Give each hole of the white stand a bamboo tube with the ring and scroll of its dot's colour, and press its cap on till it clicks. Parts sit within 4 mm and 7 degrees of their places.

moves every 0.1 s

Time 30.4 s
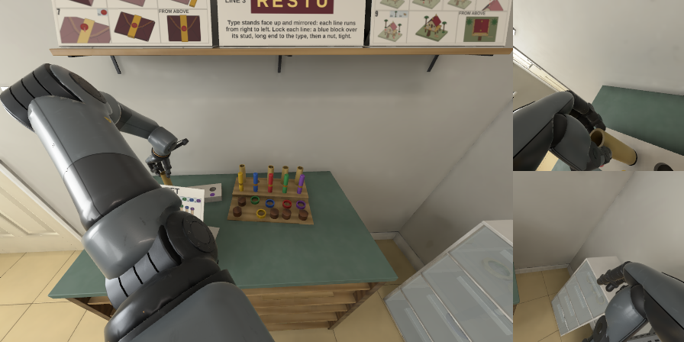C537 R627551258500600500579500561096t517487622i529606623m506607625r482607621e606539158 L395620397499600498588499452022t517472623i525434624m506433624r486457556e423521313 E552537

L500510500
L500511500
L499512500
L500512500
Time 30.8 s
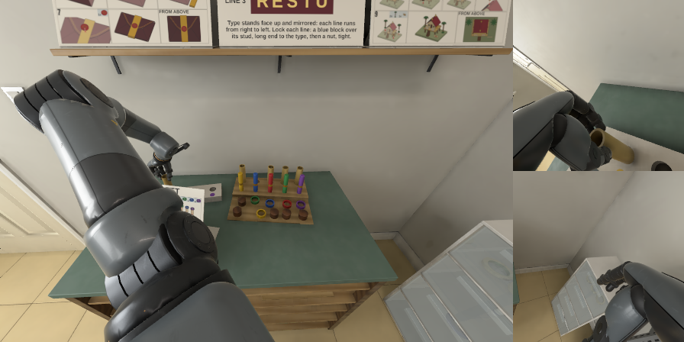C537 R627551258500600500579500561096t517487622i529606623m506607625r482607621e606539158 L395625398499600498588500452022t517472623i525434624m506433624r486457556e423523316 E552537

L500508500
hold
hold
hold
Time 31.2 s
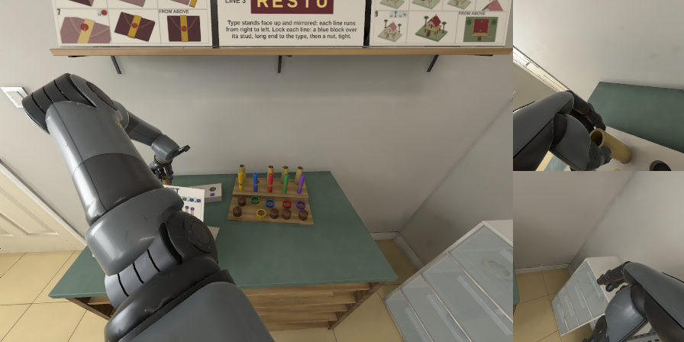C537 R627551258500600500579500561096t517487622i529606623m506607625r482607621e606539158 L395627398499600498588500452022t517472623i525434624m506433624r486457556e424524317 E552537

hold
L500501500t502477492i499511497m500512495
L500502500t501492498i500504499m500504499
Lt500501500i500499500m500499500
Lt500501500i500499500m500499500
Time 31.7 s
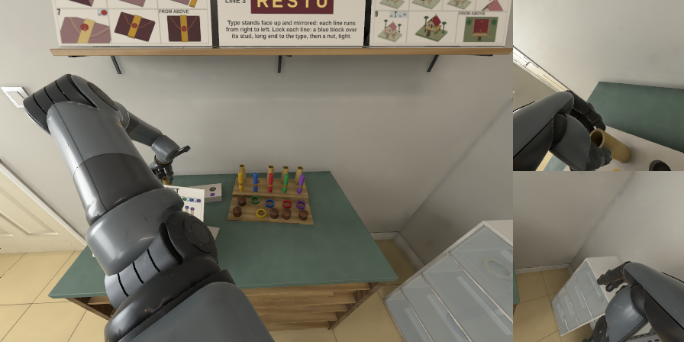C537 R627551258500600500579500561096t517487622i529606623m506607625r482607621e606539158 L395628398499600498588500452025t517474623i525433624m506432625r486457556e424524317 E552537

Lt500501500i500498500m500498500
Lt500501500i500498500m500498500
Lt500506500i501494500m500495500r500501502
L500498500t500506500r500501505
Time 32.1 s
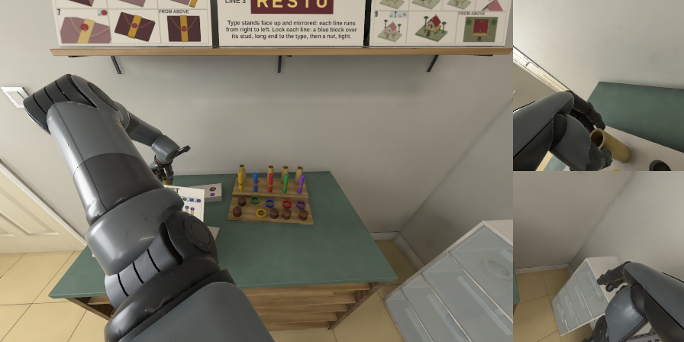C537 R627551258500600500579500561096t517487622i529606623m506607625r482607621e606539158 L395628398499600498588500452031t517476624i526430624m506429625r486458557e424524317 E552537

L500488500t500504500m500498500r500502507
L504479499t500502500m500499500r500502506e496491489
L519481494500502500500t500506500i501494500m500494500r500501505e496489487
L535490490500505500500e498488488
